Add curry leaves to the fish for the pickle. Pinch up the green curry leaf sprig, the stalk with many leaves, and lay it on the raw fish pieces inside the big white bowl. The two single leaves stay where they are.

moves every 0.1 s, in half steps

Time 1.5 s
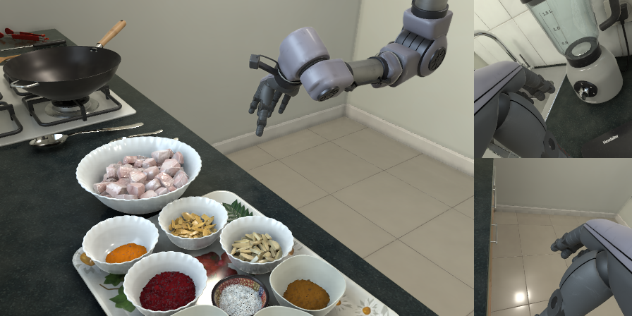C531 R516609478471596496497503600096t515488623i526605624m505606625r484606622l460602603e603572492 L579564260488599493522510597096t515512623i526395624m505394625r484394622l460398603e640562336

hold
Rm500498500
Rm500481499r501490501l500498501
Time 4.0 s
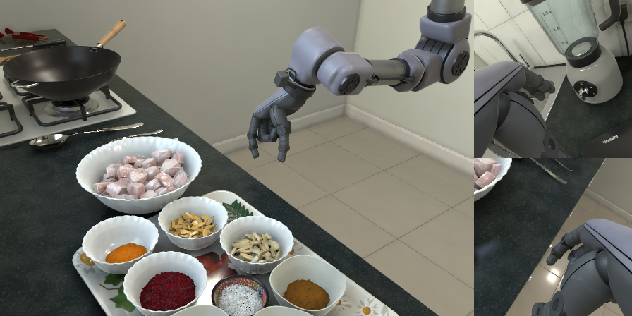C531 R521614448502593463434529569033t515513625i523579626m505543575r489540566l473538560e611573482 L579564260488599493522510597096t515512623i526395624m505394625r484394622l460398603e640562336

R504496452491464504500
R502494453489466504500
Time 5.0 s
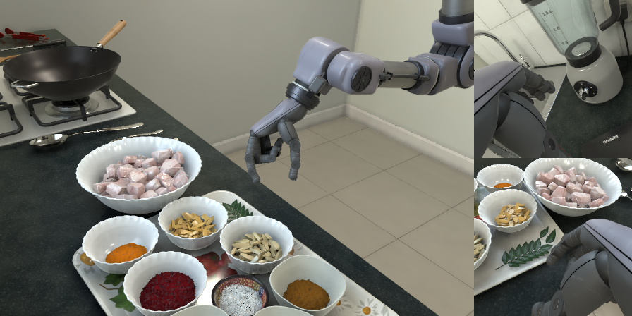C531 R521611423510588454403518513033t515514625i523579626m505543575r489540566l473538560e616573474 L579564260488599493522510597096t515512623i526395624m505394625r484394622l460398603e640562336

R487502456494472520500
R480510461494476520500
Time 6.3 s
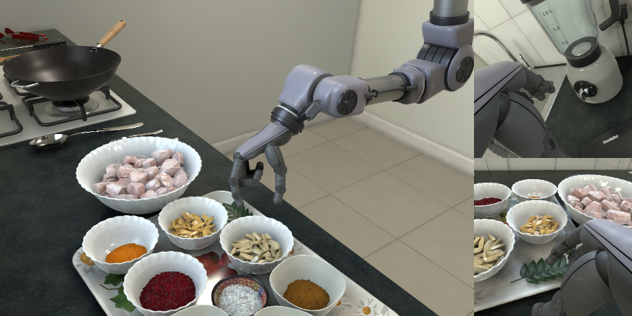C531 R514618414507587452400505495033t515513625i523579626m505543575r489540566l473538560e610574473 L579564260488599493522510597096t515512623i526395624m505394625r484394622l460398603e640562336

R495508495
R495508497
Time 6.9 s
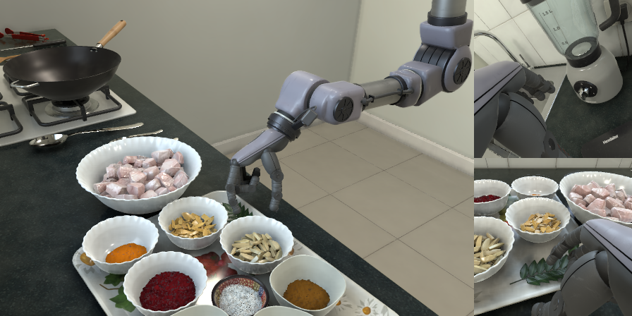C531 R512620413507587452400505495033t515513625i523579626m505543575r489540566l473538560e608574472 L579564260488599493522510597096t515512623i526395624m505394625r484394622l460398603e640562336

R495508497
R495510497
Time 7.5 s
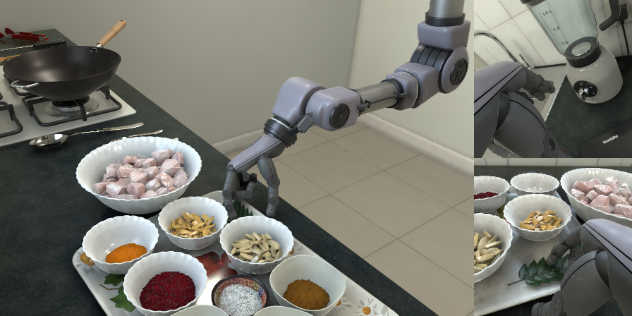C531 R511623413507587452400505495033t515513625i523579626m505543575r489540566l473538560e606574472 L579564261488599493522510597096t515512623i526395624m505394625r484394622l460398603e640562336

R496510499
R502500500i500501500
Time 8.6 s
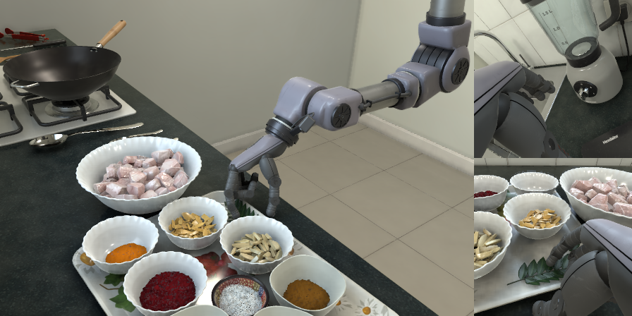C531 R512623414506587452400504495028t515517624i523576625m505543574r489540565l473538559e607574473 L579564261488599493522510597096t515512623i526395624m505394625r484394622l460398603e640562336

R517500513t500509499i499491499m500500497r500500497
R515498511t500509499i499491499m500500497r500500497l500500498
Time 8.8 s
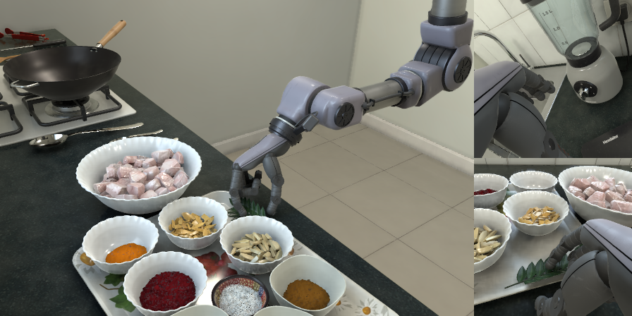C531 R514623415506587452400504495020t515522624i523571625m505543572r489540563l473538557e609574474 L579564260488599493522510597096t515512623i526395624m505394625r484394622l460398603e640562336

R512496510i499494499m500500497r500500497l500500498
R507496505t500508499i499492499m500500497r500500497l500500498
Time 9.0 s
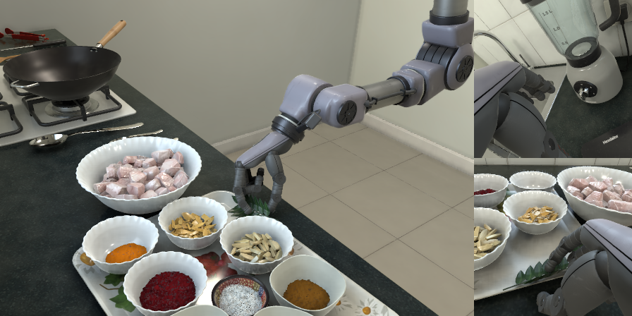C531 R515623416506587452400504495014t515527623i522567624m505543570r489540561l473538556e610574475 L579564260488599493522510597096t515512623i526395624m505394625r484394622l460398603e640562336

Rt500504500i499496500m500500497r500500497l500500498
R500498500t501507499i500493499m500500497r500501497l500500498
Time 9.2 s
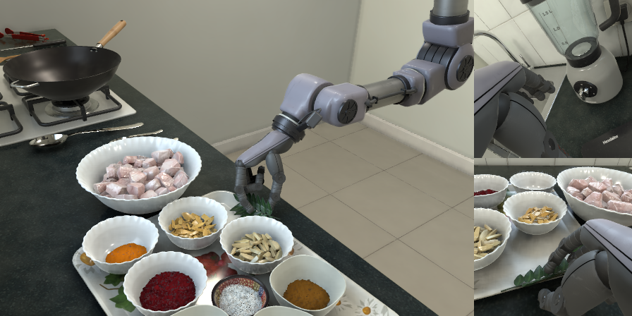C531 R515622416506587452400504495009t515530623i522565624m505544568r489540559l473538555e610574475 L579564260488599493522510597096t515512623i526395624m505394625r484394622l460398603e640562336

Rt501503500i500496500m500500497r500501497l500501498
R502498500t500506499i499492498m500500497l500501498
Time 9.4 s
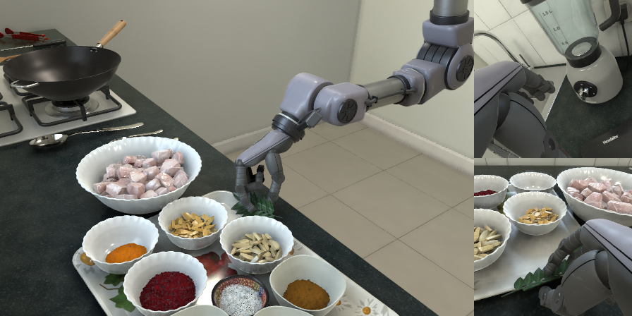C531 R515622416506587452400504495005t516533623i522562624m505544566r488541557l473538553e610574475 L579564260488599493522510597096t515512623i526395624m505394625r484394622l460398603e640562336

R502498500t500506499i499492498m500500497r500501498l500501498
Rt500506499i499492498m500501498r500501499l500501498
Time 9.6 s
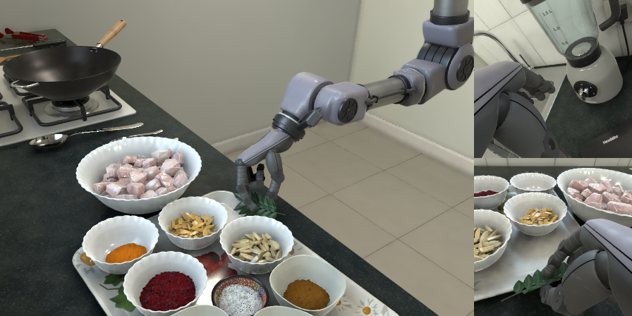C531 R515622416506587452400504495000t516536622i522558623m505544564r488542556l473539552e610574475 L579564260488599493522510597096t515512623i526395624m505394625r484394622l460398603e640562336

Rt500503499i499496499r500502499
Rt501503499i500495499m500501499l500501499
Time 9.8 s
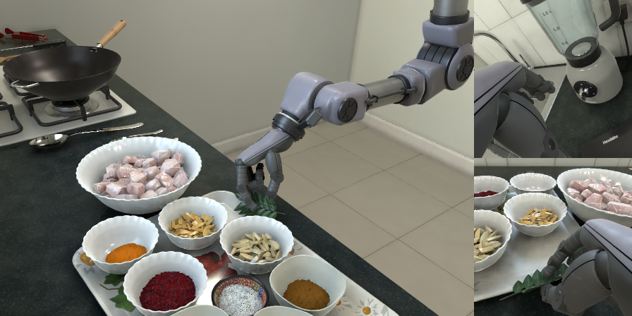C531 R515622416506587452400504495000t515537622i521558623m505544563r488543556l472539551e610574475 L579564260488599493522510597096t515512623i526395624m505394625r484394622l460398603e640562336

Rt501504499
R500500500t501505499i500494498
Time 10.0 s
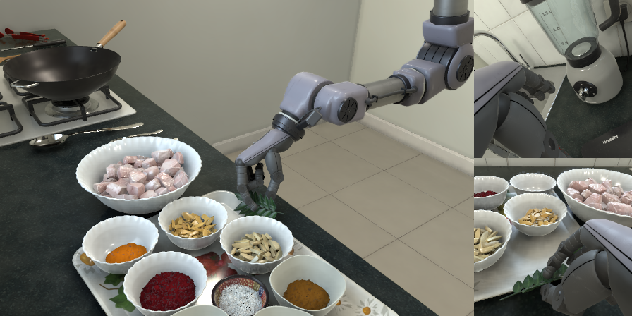C531 R515621416506587452400504495000t516538622i521557623m505545563r488543556l472540551e610574475 L579564260488599493522510597096t515512623i526395624m505394625r484394622l460398603e640562336

R502500502i499493498
Rt500505499
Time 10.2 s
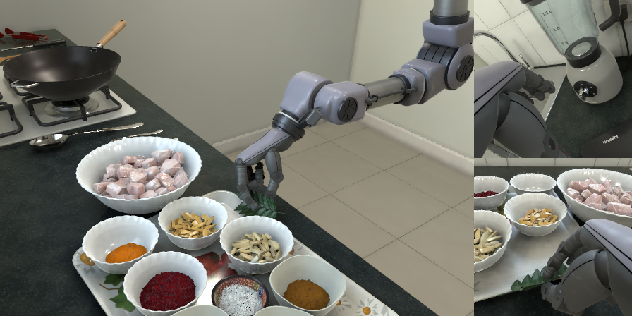C531 R515621416506587452400504495000t516539622i521556623m505545563r488543556l472540551e610574475 L579564260488599493522510597096t515512623i526395624m505394625r484394622l460398603e640562336

R502500502t501503499i500496499
Rt501504499i500495498
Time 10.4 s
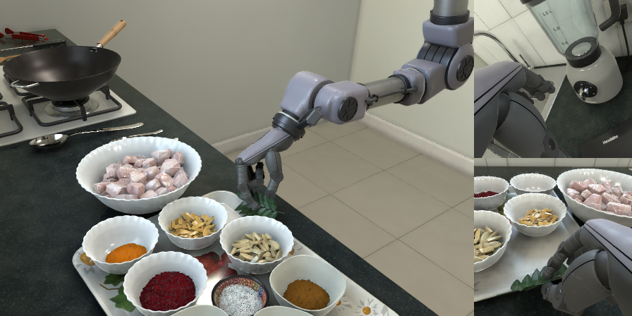C531 R515621416506587452400504495000t515539622i521556623m505545563r488543556l472540551e611574475 L579564260488599493522510597096t515512623i526395624m505394625r484394622l460398603e640562336

Rt501505499i499494498
R500500500t501506499
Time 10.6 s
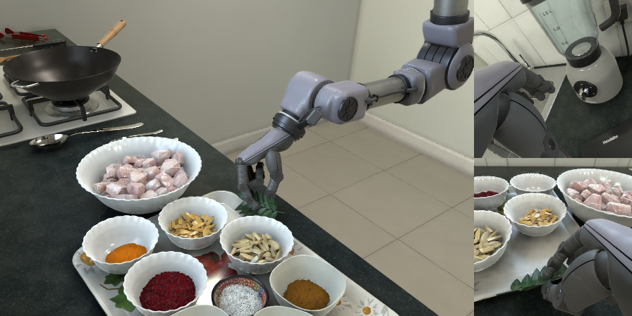C531 R515621416506587452400504495000t515539622i521556623m505545563r488543556l472540551e611574475 L579564260488599493522510597096t515512623i526395624m505394625r484394622l460398603e640562336

Ri499493498
hold
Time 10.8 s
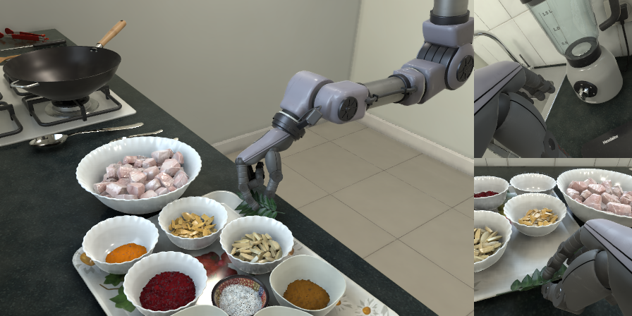C531 R515621416506587452400504495000t515539623i521556624m505545563r488543556l472540551e610574475 L579564260488599493522510597096t515512623i526395624m505394625r484394622l460398603e640562336

Rt501501500i500498500
R502498500i500497499
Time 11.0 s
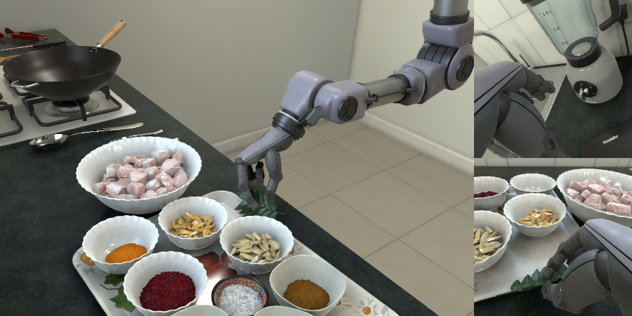C531 R515621416506587452400504495000t515539623i521556624m505545563r488543556l472540551e610574475 L579564260488599493522510597096t515512623i526395624m505394625r484394622l460398603e640562336

R502496500i500498500m500500501r500499501l500500501
R500496500t501500500i500499500m500500502r500499502
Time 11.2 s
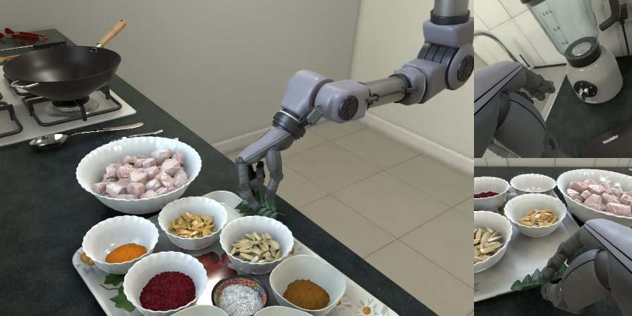C531 R515621416507587452400505495000t515538623i521556624m505545563r488543556l472540551e611574475 L579564260488599493522510597096t515512623i526395624m505394625r484394622l460398603e640562336

R500494500t500501500i500498500l500499502
R500488500m500499502r500499502
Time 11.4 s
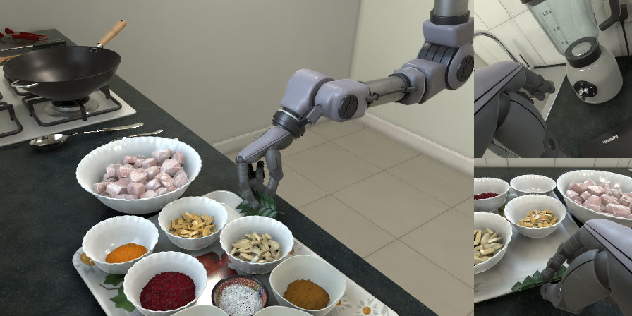C531 R515620416506587452400505495000t515538623i521555624m505545565r488542557l472539552e611574475 L579564261488599493522510597096t515512623i526395624m505394625r484394622l460398603e640562336

R500484500m500499502
R498476500t501502500l500500501
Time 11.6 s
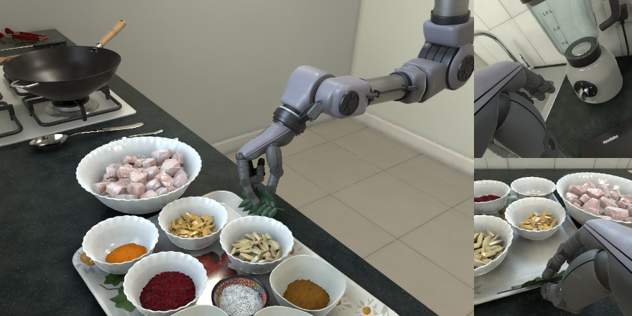C531 R515618416507587452400505495000t515538623i521555624m505544566r488541558l473539553e611574475 L579564260488599493522510597096t515512623i526395624m505394625r484394622l460398603e640562336

R498466500498500502500r500500501
R496452501499500504500
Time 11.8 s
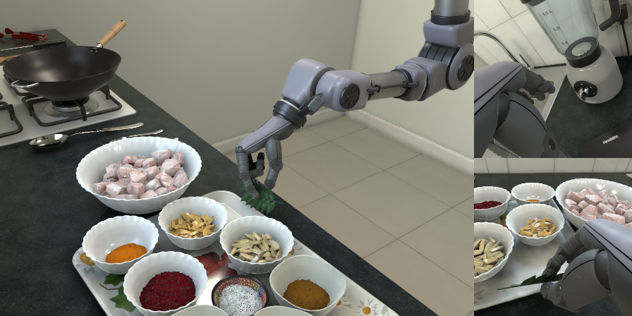C531 R515614416506587451400503495000t515539624i521555624m505544566r488541559l473539554e611574475 L579564260488599493522510597096t515512623i526395624m505394625r484394622l460398603e640562336

R497442503497502507500t500502499i500498499
R491430504496502509500
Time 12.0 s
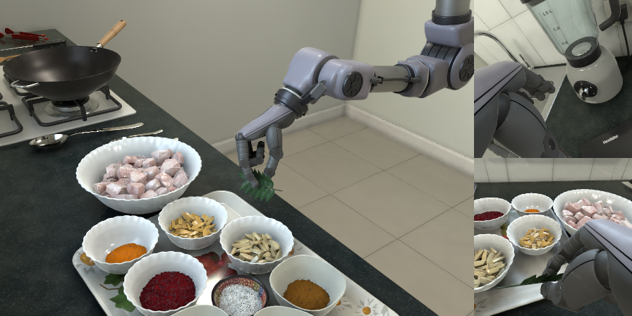C531 R514607416503587450400501496000t515539623i521555624m505544566r488541559l473539554e612574474 L579564260488599493522510597096t515512623i526395624m505394625r484394622l460398603e640562336

R483424506494502509500
R469416509492500512500i500498500
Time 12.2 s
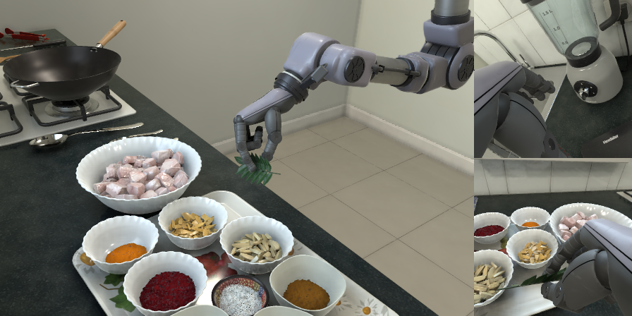C531 R512599417499586448400497496000t515539623i521555624m505544566r488541559l473539554e611574475 L579564260488599493522510597096t515512623i526395624m505394625r484394622l460398603e640562336

R456414513493500514500
R439426519493502516500
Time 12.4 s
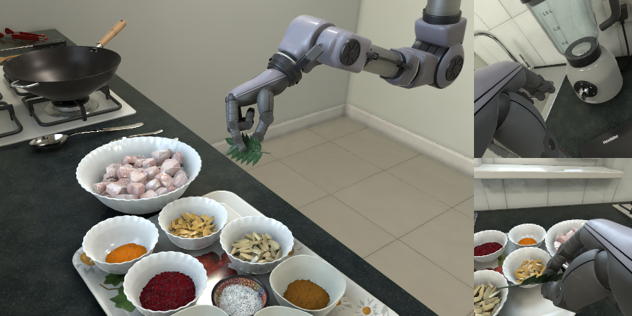C531 R507590418495584446400492496000t515539623i521554625m505544566r488541559l473539554e607574478 L579564260488599493522510597096t515512623i526395624m505394625r484394622l460398603e640562336

R423440522491502516500m500500501
R408464528489502517500
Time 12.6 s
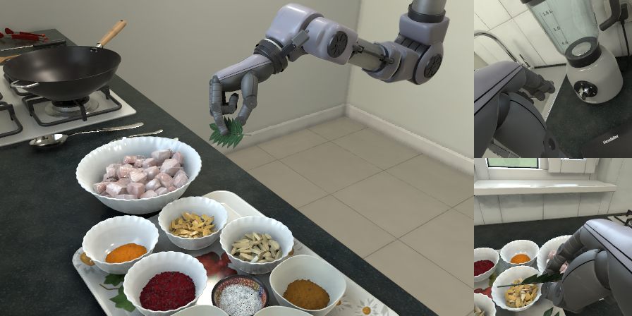C531 R498585420490582444401486497000t515539623i521554625m505544567r488542559l473539554e598574485 L579564260488599493522510597096t515512623i526395624m505394625r484394622l460398603e640562336

R402490529490502519500
R404516529492502518500t500503500i500497499
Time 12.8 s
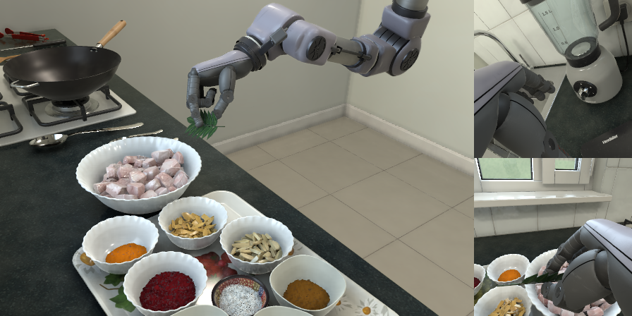C531 R488584423484579441402479499000t515539623i521554625m505544567r488542559l473539554e589572493 L579564261488599493522510597096t515512623i526395624m505394625r484394622l460398603e640562336

R407532526491504516500i500496498m500500499
R413546525491504516500t501505499i500495498m500501498r500501499l500500499
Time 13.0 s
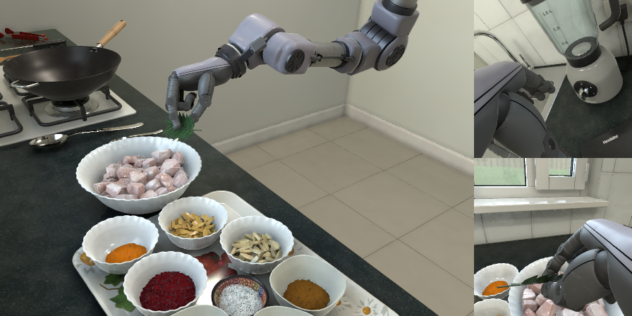C531 R478588426479576439403474500000t515539624i521554624m505544567r488542559l473539554e583570496 L579564261488599493522510597096t515512623i526395624m505394625r484394622l460398603e640562336

R425552522493502514500t501506498i499495498m500500497r500501498l500501498
R439556519494502511500t501507497i499494498m500501497
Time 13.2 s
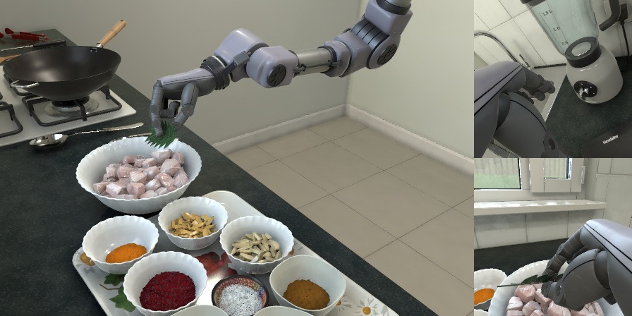C531 R470593428476574437405470501000t515540623i521554624m505544565r488542558l472540552e578569497 L579564260488599493522510597096t515512623i526395624m505394625r484394622l460398603e640562336

R450552515496502509500t501508497i499493497r500501498
R461548510495502507500l500500499
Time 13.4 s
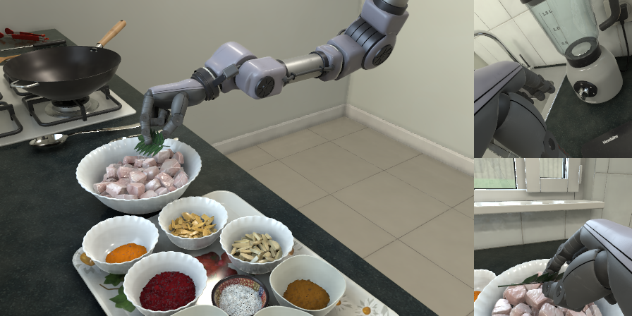C531 R465598430474572436406467502000t514541623i521553624m505545563r488543557l472540552e575569495 L579564261488599493522510597096t515512623i526395624m505394625r484394622l460398603e640562336

R469540509497502507500t502507498i499492497
R479530507
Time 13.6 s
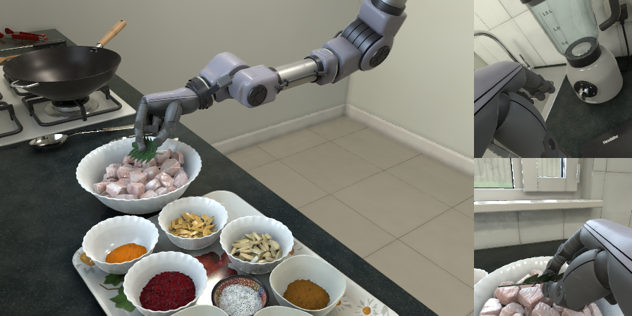C531 R462602431472571435406465503000t514541623i521553624m505545563r488543556l472540551e573569493 L579564261488599493522510597096t515512623i526395624m505394625r484394622l460398603e640562336

R487522505
R492512502t502506498i499494498m500500499
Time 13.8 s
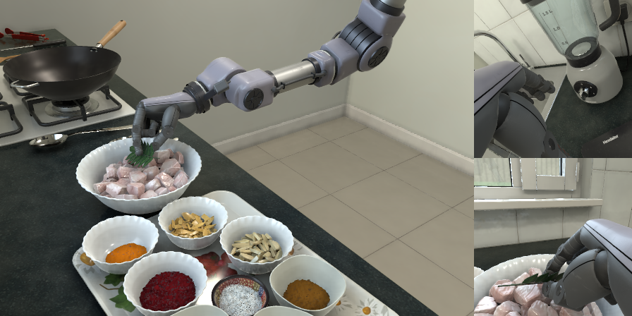C531 R461604431471571435406465503000t514540623i521553624m505545563r488543556l472540551e572569492 L579564260488599493522510597096t515512623i526395624m505394625r484394622l460398603e640562336

Rt502503499i500498499m500499500
Rt502502500m500499502r500499501l500500501
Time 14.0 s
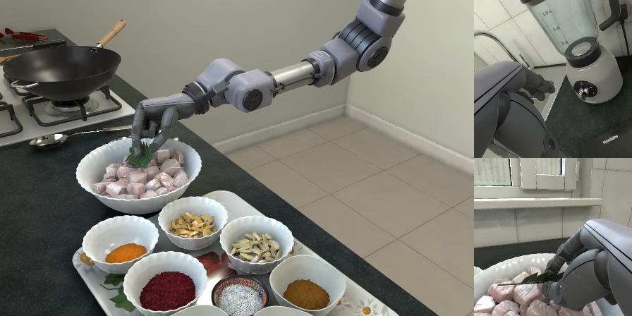C531 R461604431471571435406465503000t515540623i521554625m505544563r488543556l472540551e572569492 L579564261488599493522510597096t515512623i526395624m505394625r484394622l460398603e640562336

Ri500498499r500499502l500499502
R500502500m500500503r500499502
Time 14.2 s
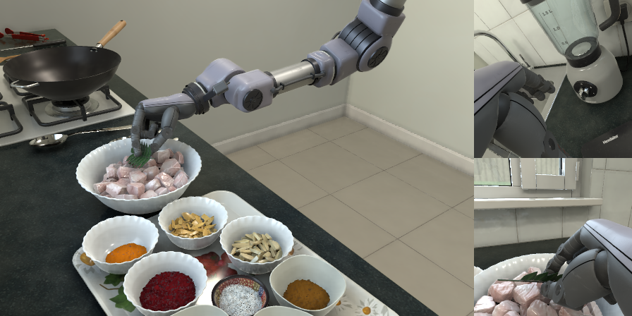C531 R461604431471571435406465503000t515539624i521554624m505544565r488542558l472539552e572569492 L579564261488599493522510597096t515512623i526395624m505394625r484394622l460398603e640562336

R500506500r500499502
R500508500
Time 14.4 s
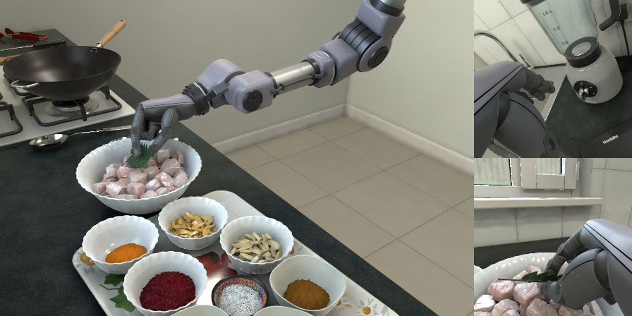C531 R461605431471571435406465503000t515540624i521554625m505544566r488542559l473539553e572569491 L579564261488599493522510597096t515512623i526395624m505394625r484394622l460398603e640562336

R500510500
R500510500
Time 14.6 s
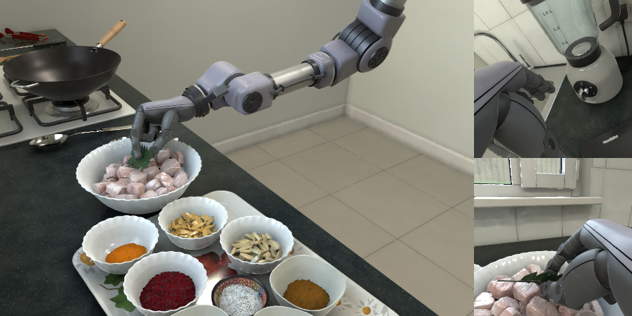C531 R461606431471571435406465503000t515540624i521554625m505544566r488541559l473539553e572570491 L579564261488599493522510597096t515512623i526395624m505394625r484394622l460398603e640562336

R500512500
R500510498
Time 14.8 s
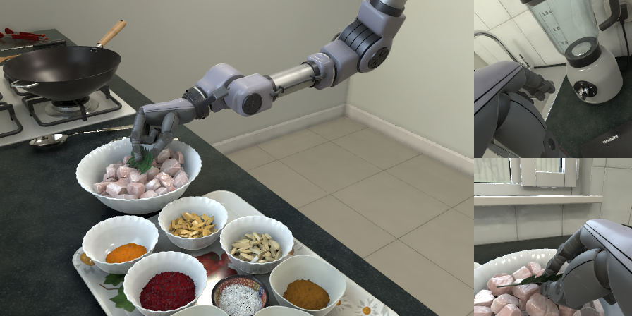C531 R461607431471571435406465503000t515540624i521554625m505544566r488541559l473539553e572570491 L579564261488599493522510597096t515512623i526395624m505394625r484394622l460398603e640562336

R500510498
R500510500
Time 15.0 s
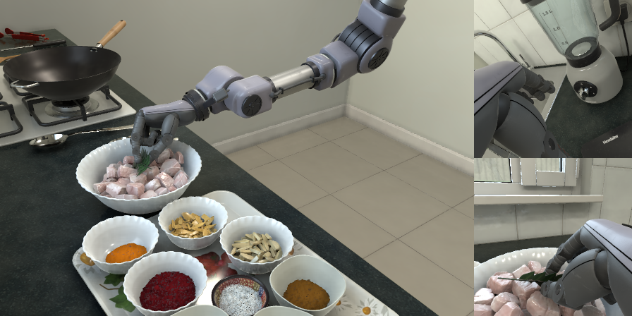C531 R461608431471571435406465503000t515540624i521554625m505544566r488541559l473539553e572570490 L579564260488599493522510597096t515512623i526395624m505394625r484394622l460398603e640562336

R500512500500500498500
R500510500t500503499l500500501
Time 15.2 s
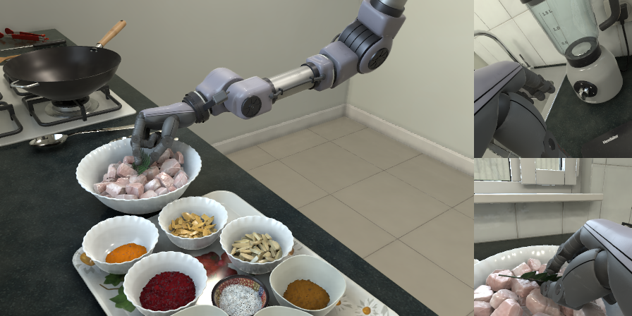C531 R461609431472571435406465503000t516540624i521554625m505544566r488541559l473539553e572570490 L579564261488599493522510597096t515512623i526395624m505394625r484394622l460398603e640562336

R500508498
R500500500
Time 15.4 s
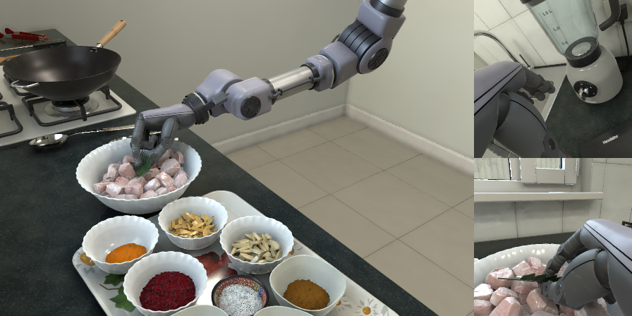C531 R461610431472571435406466503000t515540624i521554625m505544566r488541559l473539554e572570490 L579564261488599493522510597096t515512623i526395624m505394625r484394622l460398603e640562336

R500496500
hold
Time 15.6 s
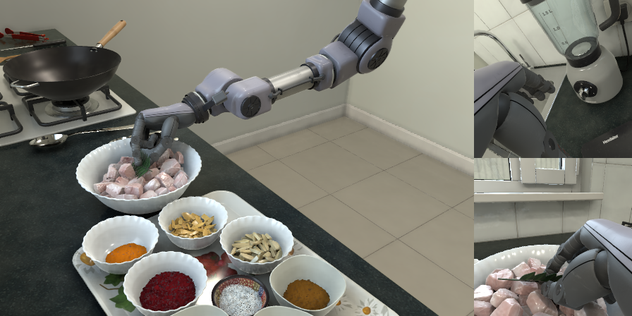C531 R461609431472571435406466503000t515540624i521554625m505544566r488541559l473539554e572570490 L579564261488599493522510597096t515512623i526395624m505394625r484394622l460398603e640562336

hold
hold
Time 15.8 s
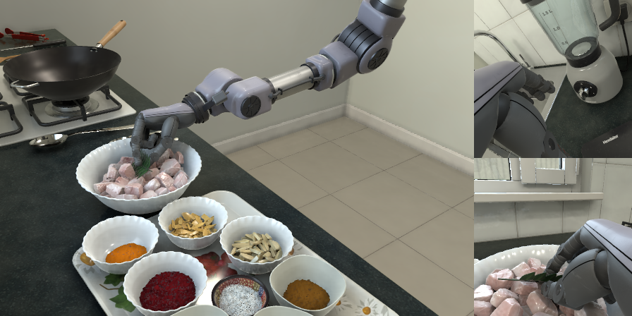C531 R461609431472571435406466503000t515540624i521554625m505544566r488541559l473539554e572570490 L579564260488599493522510597096t515512623i526395624m505394625r484394622l460398603e640562336

hold
R502498500i500498500
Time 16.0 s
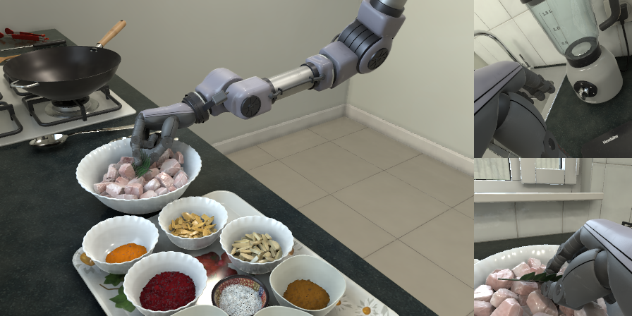C531 R461609431472571435406466503000t515540624i521554625m505544566r488541559l473539554e572570490 L579564261488599493522510597096t515512623i526395624m505394625r484394622l460398603e640562336

Rt500501500i500499500
R504498499t500499500i500500499
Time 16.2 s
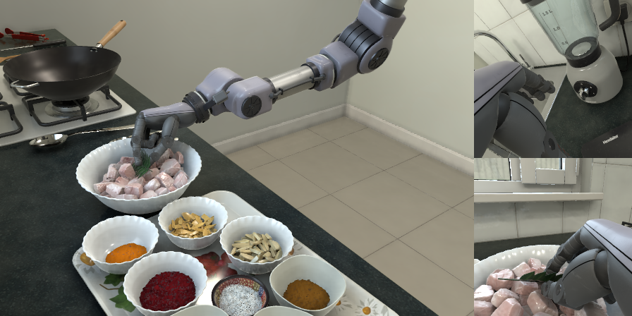C531 R461609431472571435406466503000t515539624i521554625m505544566r488541559l473539554e572570490 L579564261488599493522510597096t515512623i526395624m505394625r484394622l460398603e640562336

R504498499i500501499
R504498499t500499500
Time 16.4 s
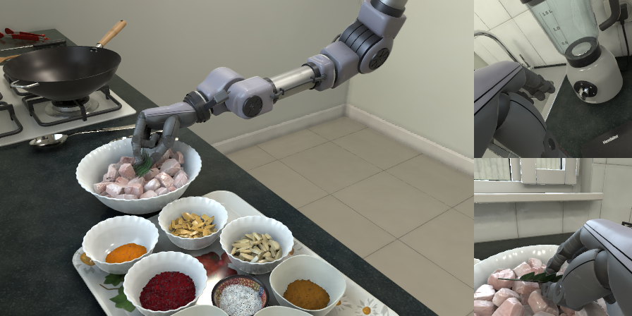C531 R461609431472571435406466503000t515539624i521555624m505544566r488541559l473539554e572570490 L579564260488599493522510597096t515512623i526395624m505394625r484394622l460398603e640562336

R504496501t500499500i500502501
R508494500t500497500i500503501
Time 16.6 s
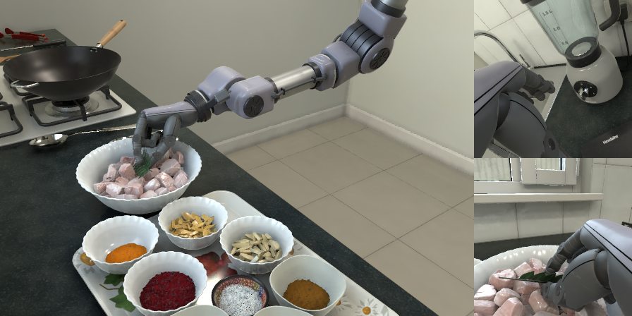C531 R462608431472571435406466503000t515538624i521556625m505544566r488541559l473539554e573570490 L579564260488599493522510597096t515512623i526395624m505394625r484394622l460398603e640562336

R516492501t500492500i501507501m500500503r500499503l500499502
R527488502t500488500i501511500m500499505r500499505l500499504
